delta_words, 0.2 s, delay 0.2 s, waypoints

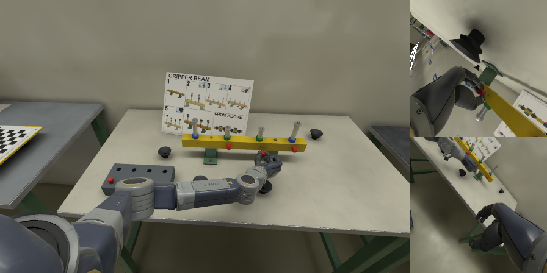R 504 433 113, 0 100 0, -28 0 96, 52, tips 15 13 125, 24 80 126, 6 80 125, -10 40 66, -21 39 60. L 224 536 544, 6 0 100, -91 -42 5, 10, tips 15 -32 124, 24 -58 125, 6 -57 125, -10 -43 56, -22 -42 51. Base. Head 24 39. Camera 625, 0 63 78, 100 0 0

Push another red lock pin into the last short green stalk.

R left 1 up 1 tipaway 0 close 1t500500500i500499500m500500500r500500500l500500500 L away 11 tipaway 0 close 10t501490497i499507498m500504498r500500500l500500500 B500500500 E498500
